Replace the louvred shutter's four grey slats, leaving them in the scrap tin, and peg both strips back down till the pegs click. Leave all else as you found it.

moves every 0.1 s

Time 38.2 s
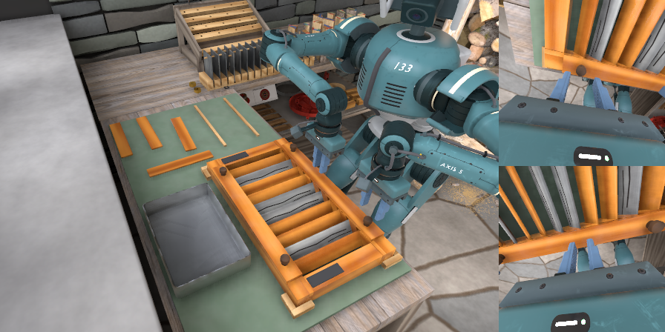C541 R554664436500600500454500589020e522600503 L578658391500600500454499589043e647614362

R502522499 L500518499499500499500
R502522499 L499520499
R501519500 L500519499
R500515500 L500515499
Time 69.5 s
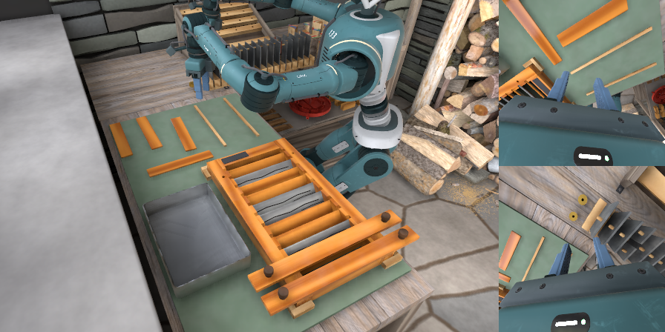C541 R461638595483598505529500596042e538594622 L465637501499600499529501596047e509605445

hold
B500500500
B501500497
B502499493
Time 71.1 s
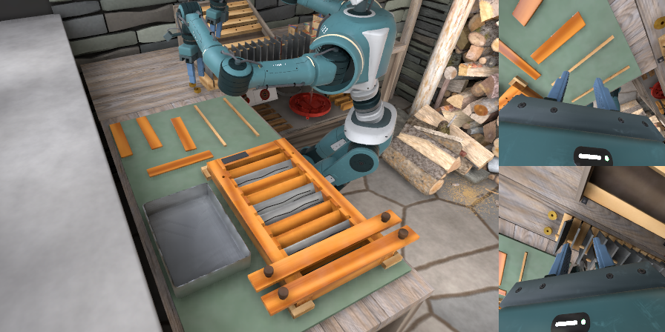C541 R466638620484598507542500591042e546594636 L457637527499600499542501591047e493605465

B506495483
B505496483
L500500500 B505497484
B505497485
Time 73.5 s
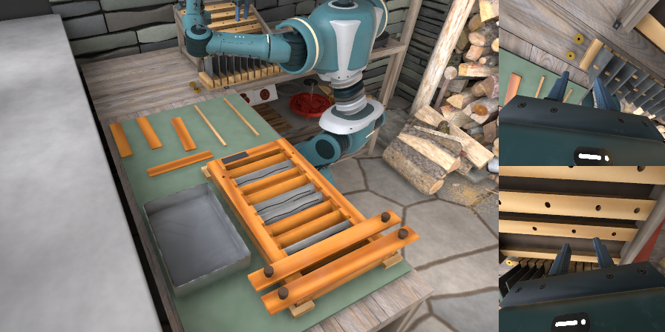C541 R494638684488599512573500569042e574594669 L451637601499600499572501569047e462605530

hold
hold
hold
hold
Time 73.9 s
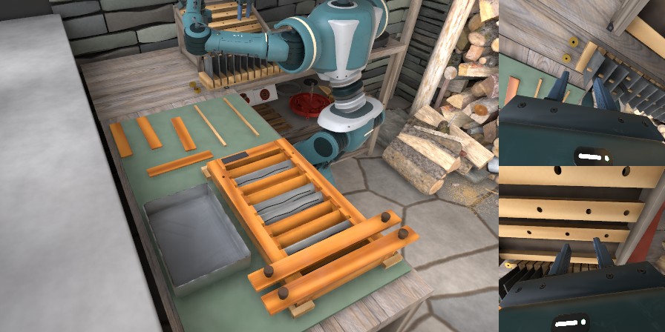C541 R495638685488598513574500568042e575594670 L451637603499600500573501568047e461605532

hold
hold
R500493500 L497502492500500500528
R500486500 L493504483501501501500
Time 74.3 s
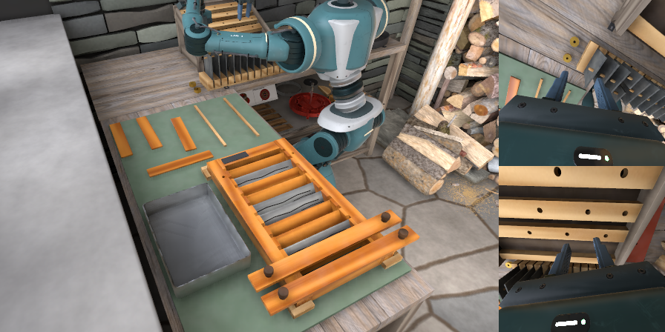C541 R495636686488598513574500568042e575594670 L450637601499600500573501568055e461605531

R500481499 L488507470501502501500
R500483499 L483509460501503501500
R500490500 L479512451502503501500
R500496500 L478513446502503502500
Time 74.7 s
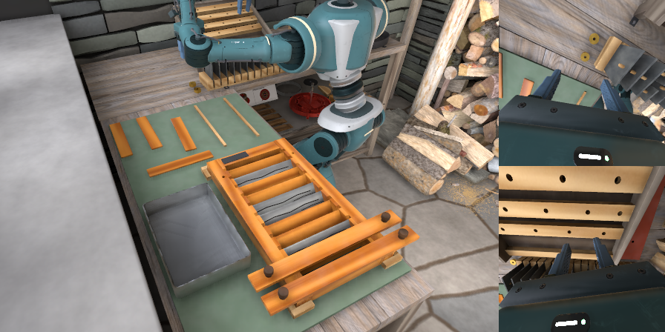C541 R495631686488598513574500568042e575591668 L443641583497600503576501565075e463608515

L477513444502504502500
L477512445502504502500
L477513445501503502500
L477513444501503502500
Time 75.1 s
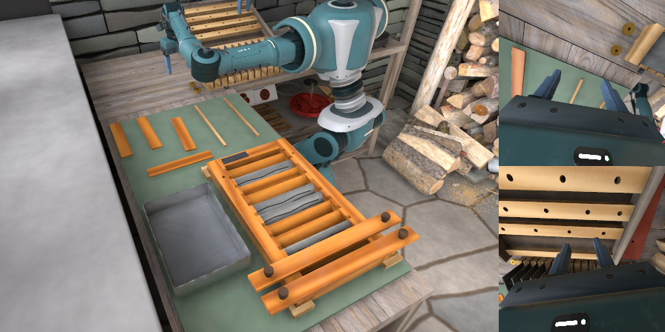C541 R495630686488598513574500568042e575591668 L434647560494600505579501561075e470611495

L477513444501504502500
L476513443502504502500
L476513444502503502500
L477513445502503502500
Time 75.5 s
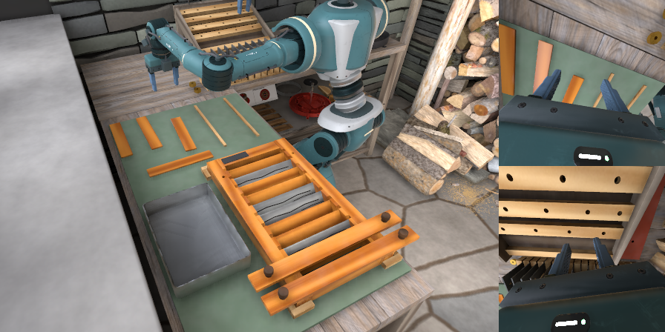C541 R495630686488598513574500568042e575591668 L424652537492599509582501557075e480611482

L477513444501504502500
L477513445501504502500e514502485
L477513444502503502500e512502488
L477513444502503502500e508502492
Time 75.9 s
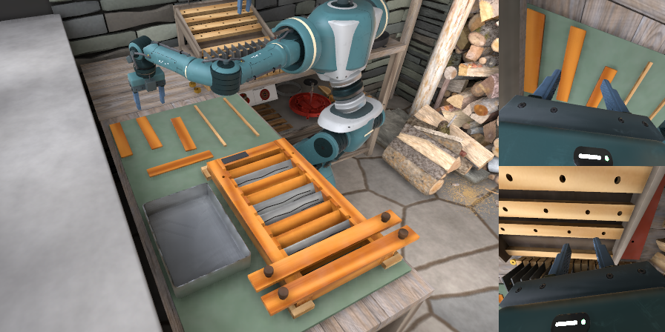C541 R495630686488598513574500568042e575591668 L414658513491599512585502553075e486611475

L476513444501504503500e504501495
L477513445501504503500
L479512449501503502500
L481511453501503502500
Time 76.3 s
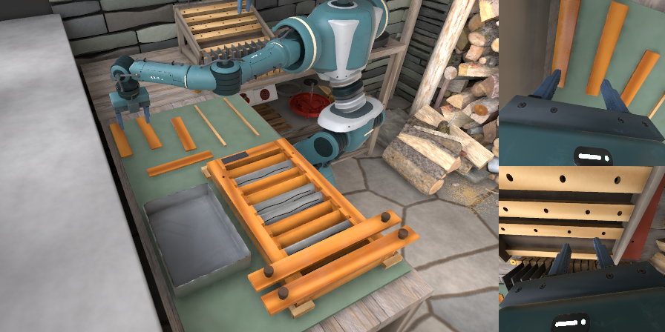C541 R495630686488598513574500568042e575591668 L405663491488598515587503548075e487611475

L485508465
L490505478500501501500
L495502490500501501500
hold
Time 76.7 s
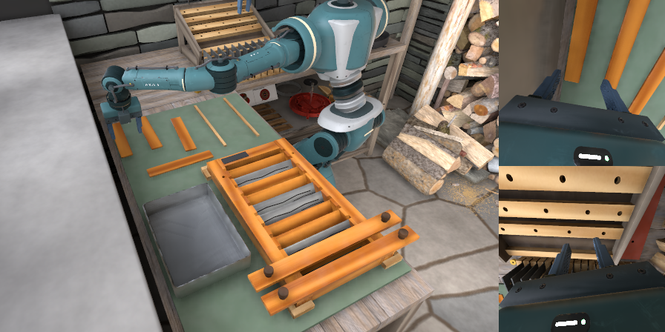C541 R495630686488598513574500568042e575591668 L401665482487598516588504547075e483611478

hold
L500500501
L499501501500500500508
L497503505
L494506511
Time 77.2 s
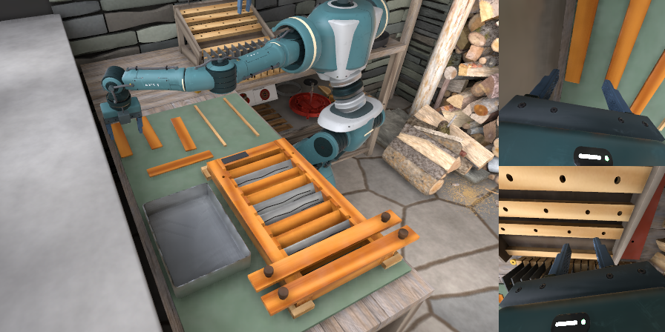C541 R495630686488598513574500568042e575591668 L401666483487598516588504547083e483612478

L490509519
L486512524
L485514526500500499500
L485515527
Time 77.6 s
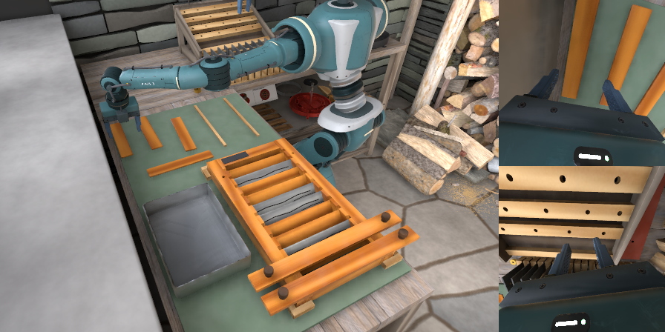C541 R495630686488598513574500568042e575591668 L396670492488598516588504546083e477612485

L485514526
L487514523
L491514515
L495515509
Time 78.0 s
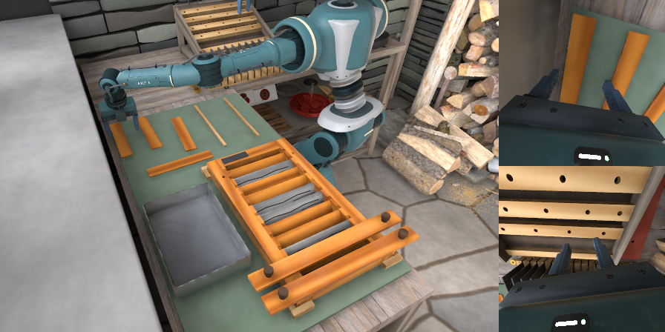C541 R495630686488598513574500568042e575591668 L390676502488598516589503546083e472615493

L498514503
L499512501
L500507499
hold
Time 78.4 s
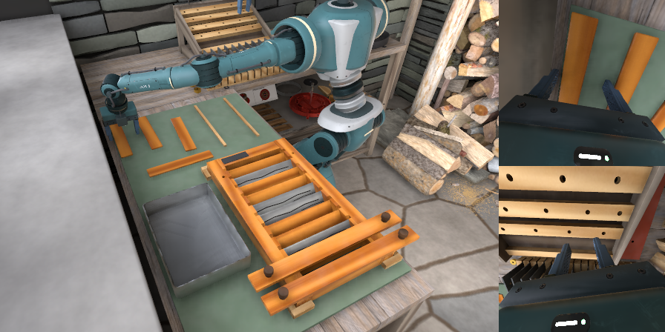C541 R495630686488598513574500568042e575591668 L390681502488598516588503546083e471616495

hold
L500502500500500500460
L500502500500500500460
L499502499500499501460
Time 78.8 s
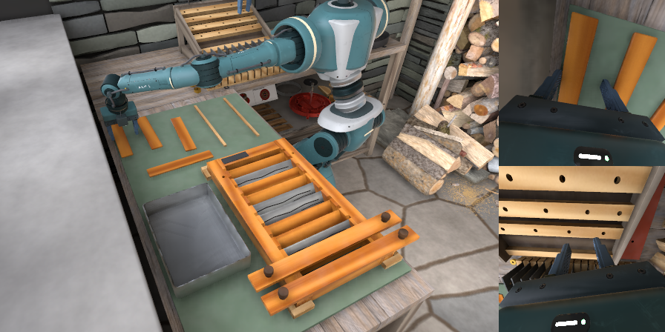C541 R496630686488598513574500568042e575591668 L390681503489598517588502547069e471616495

L499502499499499501460
L499502499499500501460
L498502499500500500460
L498502499500500500460
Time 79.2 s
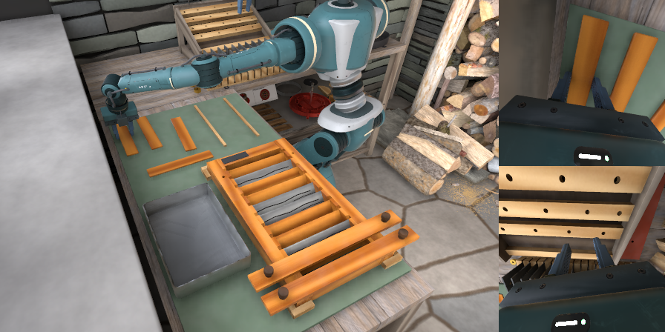C541 R495630686488598513574500568042e575591668 L390681502489598517588502547039e470616495

L499501500500500501490
L499501500499500501490
L499496500500500500490
L500490500
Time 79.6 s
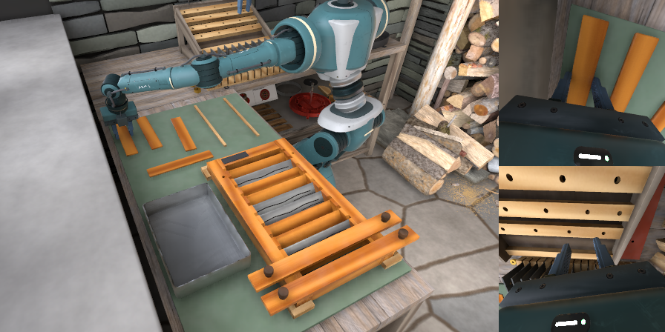C541 R495630686488598513574500568042e575591668 L390681502488598516588503547039e471616495

L500482500
L500476500
L500474501
L500475501
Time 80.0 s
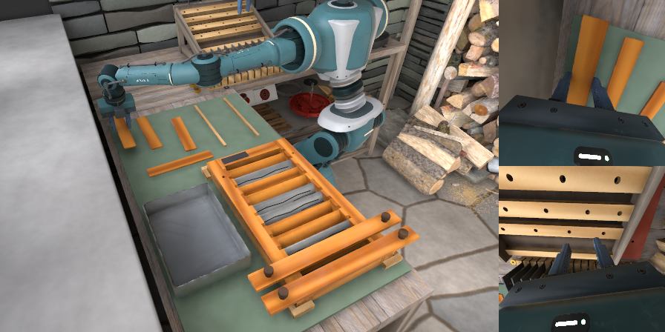C541 R495630686488598513574500568042e575591668 L390672502488598516588503547039e472614493

L500479501
L500485500
L500492500
hold
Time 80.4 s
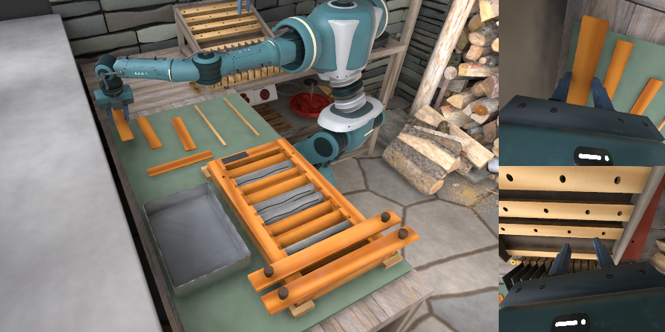C541 R495630686488598513574500568042e575591668 L390665503488598516588503547039e472612493

L500500500
hold
L501500501
L505499507
L510497515
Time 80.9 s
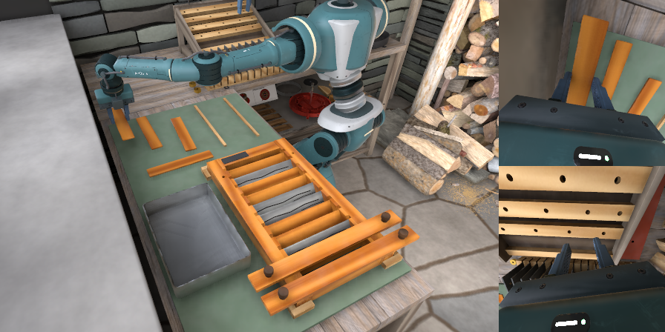C541 R495630686488598513574500568042e575591668 L391665504488598516588503547039e472612492

L517494527
L524491537
L531489545
L533488549
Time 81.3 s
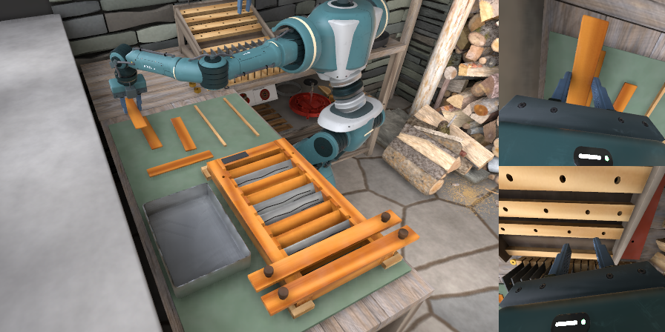C541 R495630686488598513574500568042e575591668 L400661518487598516588504547039e478612484

L534488551
L535488552
L534488551
L535488552500501499500
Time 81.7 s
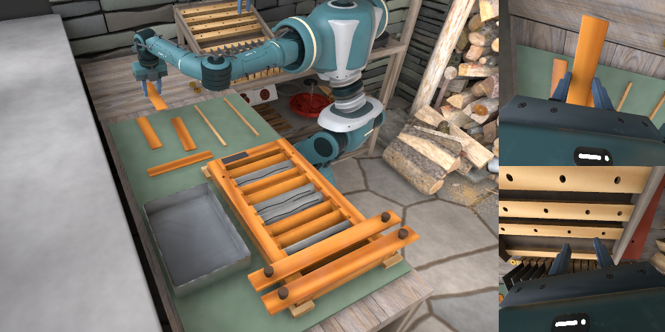C541 R495630686488598513574500568042e574591668 L414656539487598516588504547039e479611483

L534488552
L534489551
Re500500500 L534489551e487496519
L534488551
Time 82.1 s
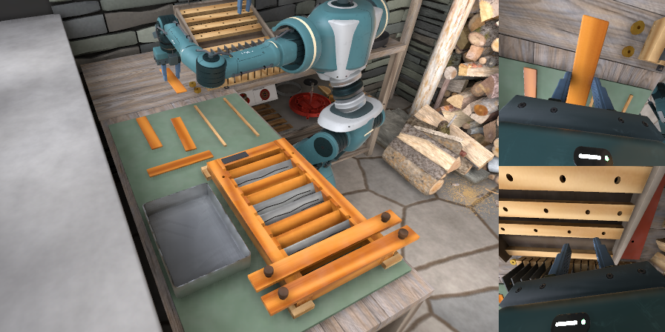C541 R495630686488598513574500568042e575591668 L429652561488598516588504547039e474611489

L534487551
L535489552
L534489552
L534489551e484491539
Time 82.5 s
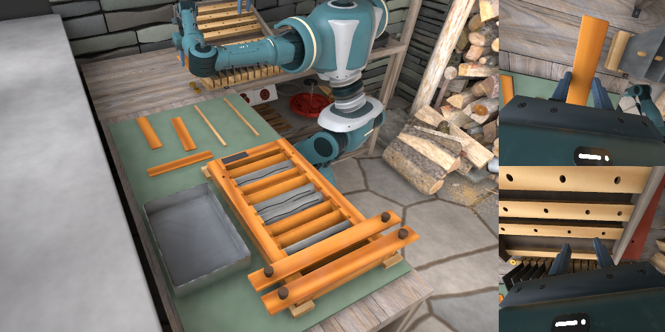C541 R495630686488598513574500568042e575591668 L443647582487598516588504547039e467609502

L535488551e486488542
L534487551
L533488550
L533489550
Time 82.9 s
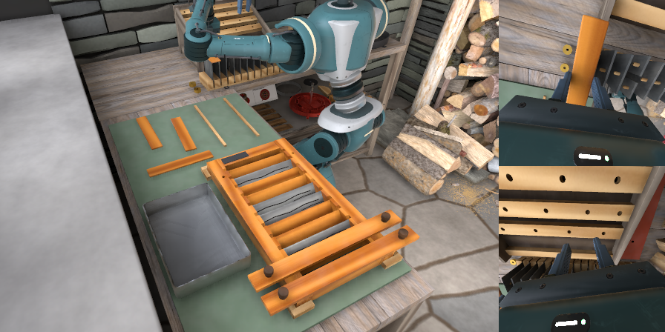C541 R495630686488598513574500568042e574591668 L457642603487598516588504547039e462604521

L532489548500500500500
L528490542
L521493531
L514495520
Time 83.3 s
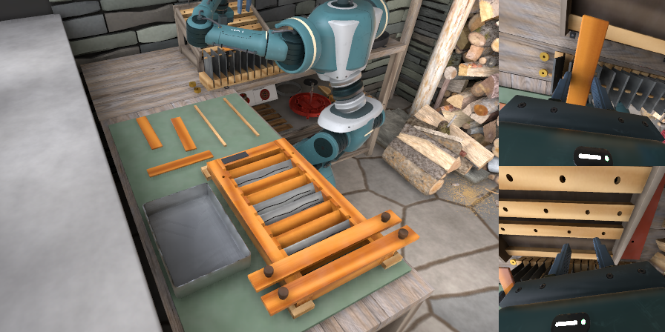C541 R495630686488598513574500568042e574591668 L469638621487598515588504547039e462601541

L507497510
hold
hold
hold
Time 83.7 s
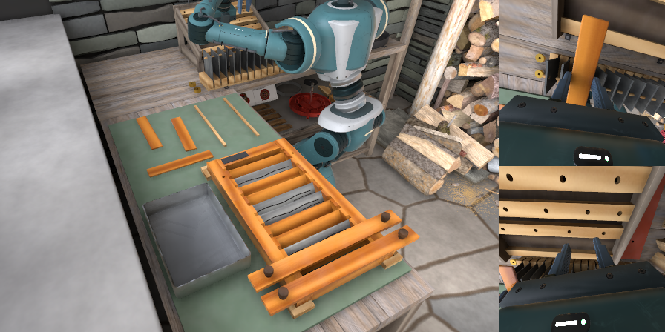C541 R495630686488598513574500568042e574591668 L471637623487598516588504547039e462600543

hold
B499500501
B497501510
B492503527
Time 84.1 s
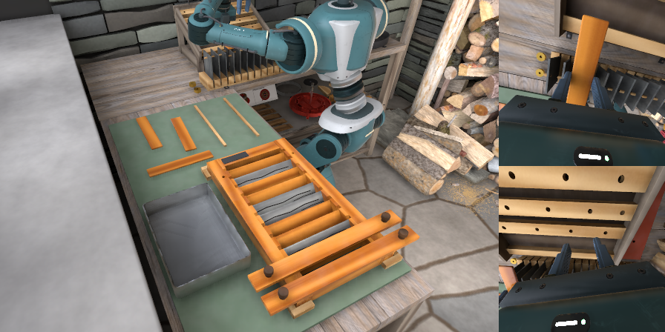C541 R494631684488598512572500569042e574591667 L470637621487598515587504548039e463600542

B486505545
B481506558
B478507565
B479507564
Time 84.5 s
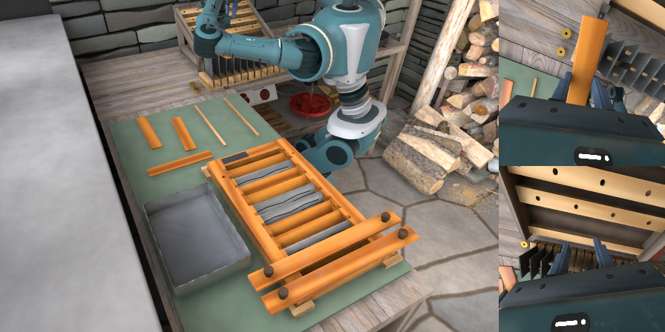C541 R478630658486598510560500580042e561591657 L466637592485598513578504563039e471600516

B482506554
B487504540
B493502522
B497501512
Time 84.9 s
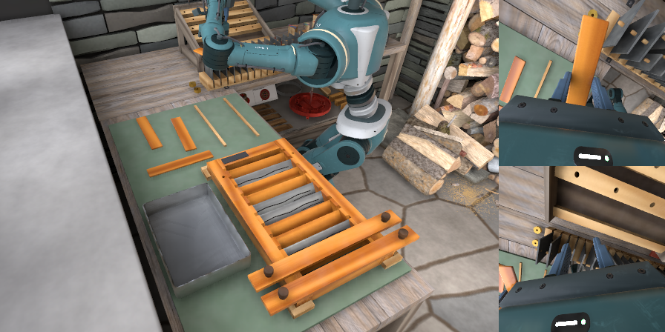C541 R471630641485598509551500586042e552591647 L466637574483598512571504570039e480600496

B496504518
B491507536
B485511553
B482512563
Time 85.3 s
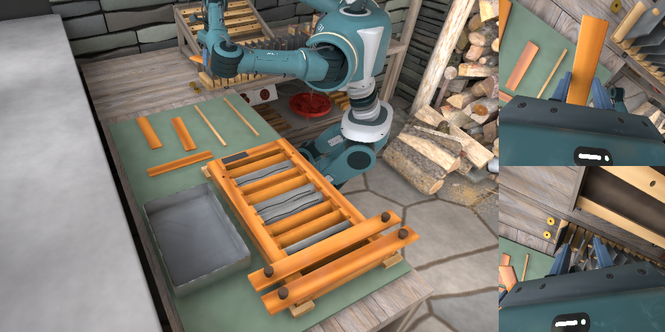C541 R464630622484598507541500591042e545591639 L466637554482598509563504578039e487600481

B481512565
B483511558
B487509546
B492506530
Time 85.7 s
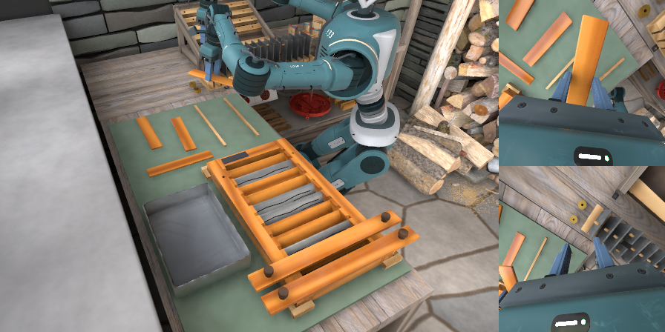C541 R458630593483598505526500597042e535591621 L470637527481598507550504587039e504600456

B497503515
B498504514
B495507528
B490512547
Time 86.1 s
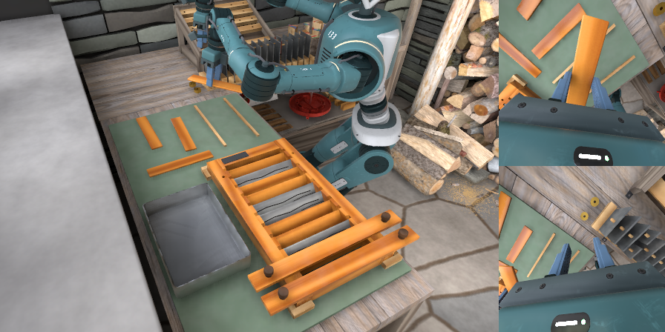C541 R455631582483598503520500598042e531591615 L472637516481598505544504590039e511600449

B487516560
B485518565
B486517562
B489514552
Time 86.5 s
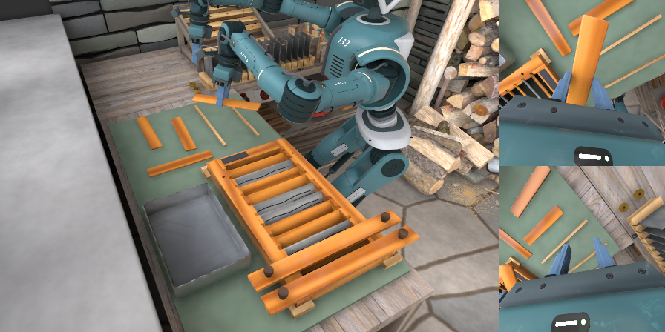C541 R455630545483598500502500600042e523591593 L483637484480598502527504596039e532600426

R500500501 L500500501 B493510538
B496505519
B498503512
B497506521
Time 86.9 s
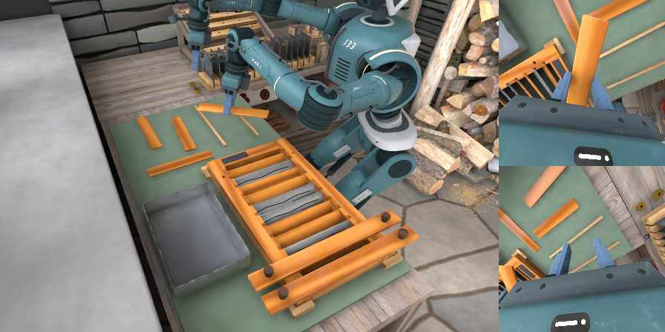C541 R455630534483598499496500600042e520591583 L488637475480598500521504598039e543600417

B495512540
B493518556
B492521564
B492520564
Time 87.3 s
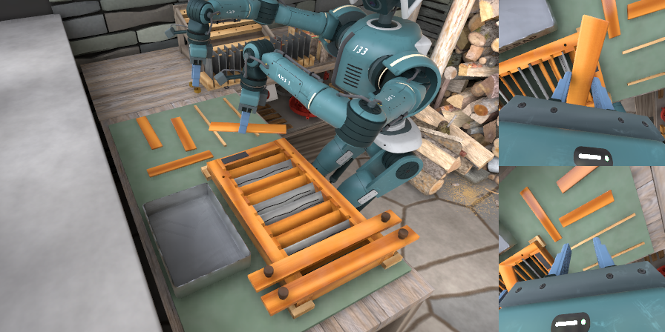C541 R460630501483598496479500598042e516591563 L501637448480598497505504600039e562600402

B492518557
B494514545
B497508526
B499503512
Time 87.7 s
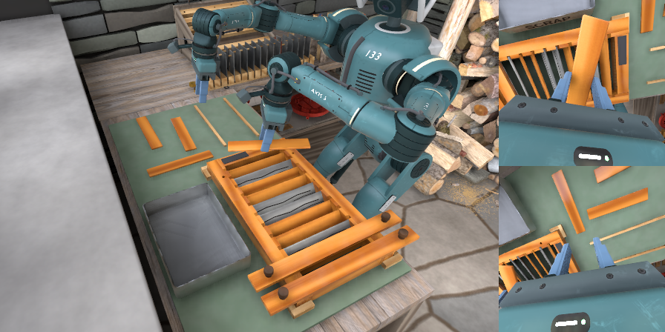C541 R466630479483598495468500595042e515591544 L513637431480598495493503600039e582600391

B499505515
B499511532
B498517551
B498521562
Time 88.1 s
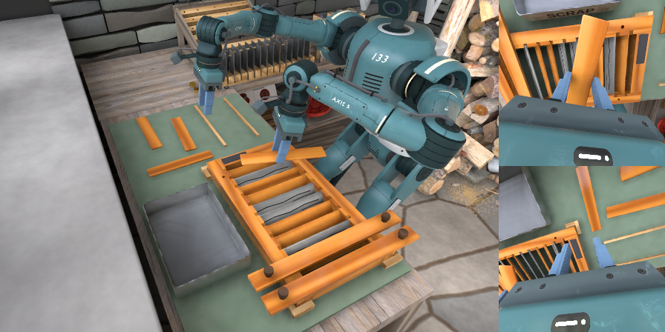C541 R473630459484598493459500591042e514591532 L524637416481598493483504598039e594600385

B498522564
B498521560
B498517550
B498512533
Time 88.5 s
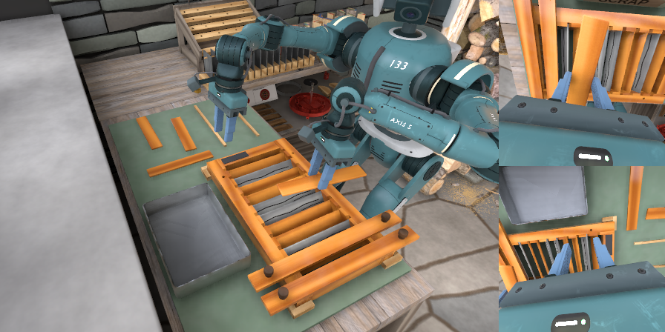C541 R487630429485598491444500583042e516591507 L545637395482598490467503594039e621600375

B499505516
B501504513
B502508525
B503515543
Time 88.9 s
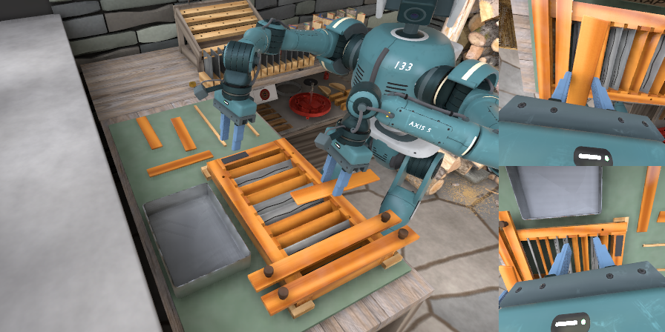C541 R492631419486598489440500580042e518591498 L553637389484598489462504592039e629600373

B503519557
B504522564
B504521564
B503519555
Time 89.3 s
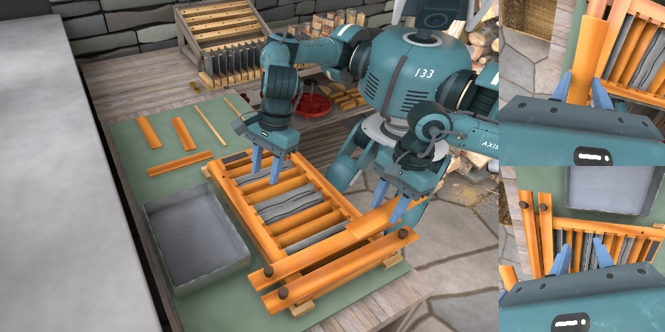C541 R514630388488598487426500567042e524591472 L579637369485598486445504584039e656600368

B502514540
B501507522
hold
hold
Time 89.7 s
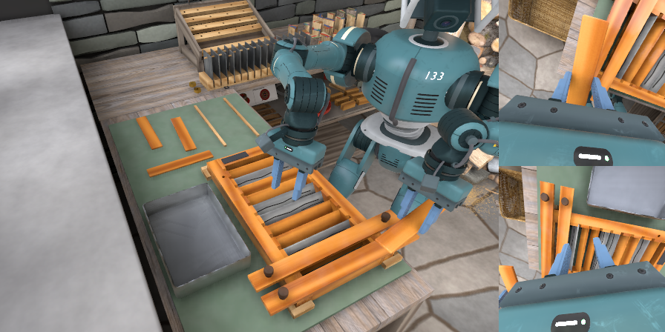C541 R522630380489598487422500563042e529591461 L588637365486598485441504581039e668600368

hold
hold
R501501500500500500478
R504506503498502497500
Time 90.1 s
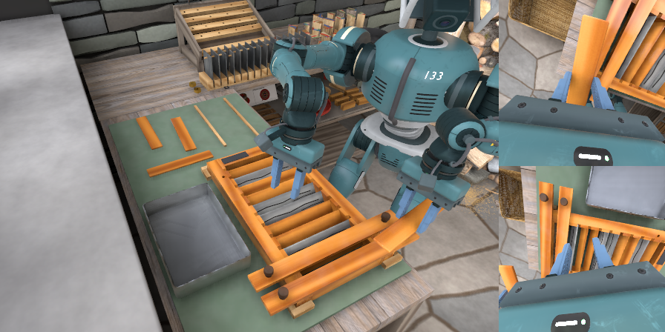C541 R522631381489598486423500563035e528591461 L587637365486598485441504581039e668600368

R509513506495504494500
R518523511492506489500
R525531516489508485500
R530539520486510482500
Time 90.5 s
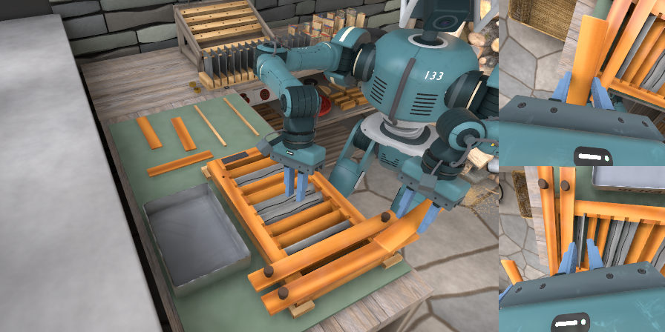C541 R530641386504596474431522569020e517597471 L587637365486598485441504581039e668600368

R533542522484512480500
R535543522484512478500
R534542521484512478500
R530539515487510482500
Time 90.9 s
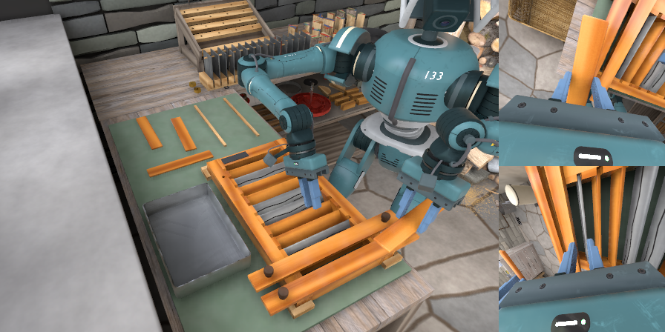C541 R545659395524583450455555570020e505614490 L587637365486598485441504581039e668600368

R524534507490507487500
R517527499494504492500
R510520494
R505509494
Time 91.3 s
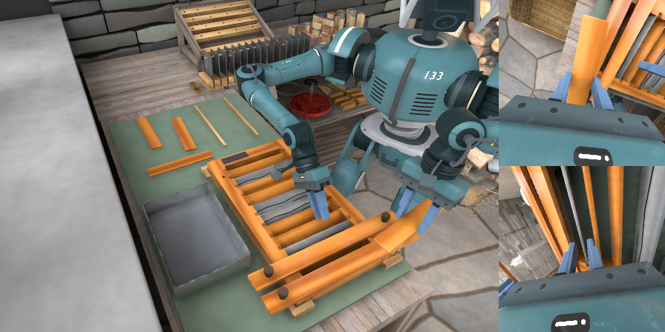C541 R551669394530577443464564568020e504623494 L587637365486598485441504581039e668600368

hold
R500500500
hold
R500501500
R502504497
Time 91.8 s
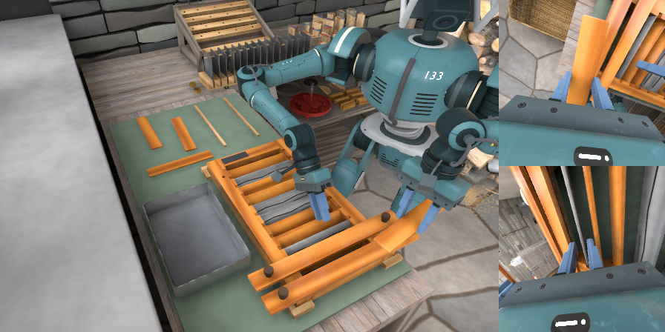C541 R551669394529577443464564568020e505624493 L587637365486598485441504581039e668600368

R504509494
R506513492500500499500
R507514490
R506513491
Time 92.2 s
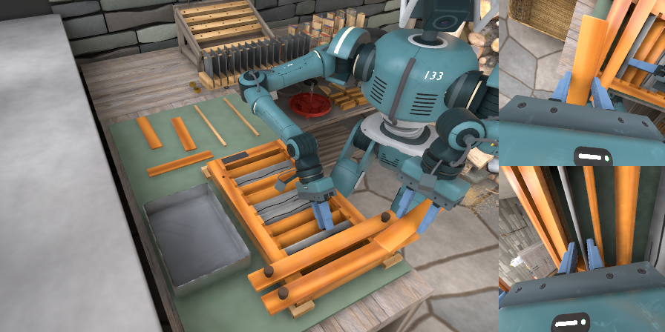C541 R554674390530576443465565568020e506626490 L587637365486598485441504581039e668600368

R505511492500500500480
R503507496
hold
hold
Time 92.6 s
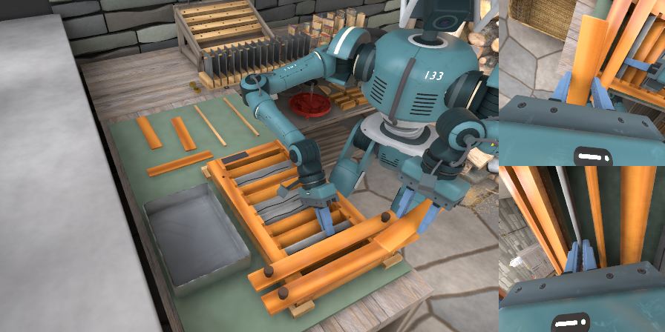C541 R555677389530576443465565568006e508628488 L587637365486598485441504581039e668600368

R499499501
R497494505
R494487510
R491479516e491486517
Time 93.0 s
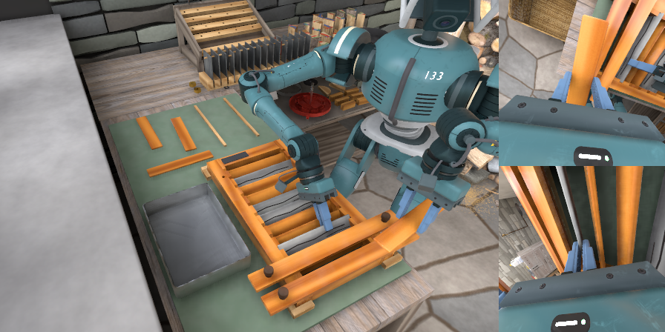C541 R554673391530576443465565568006e507626490 L587637365486598485441504581039e668600368

R490475519
R487474520500501500500
R482476517500503500500
R469483505500512500500
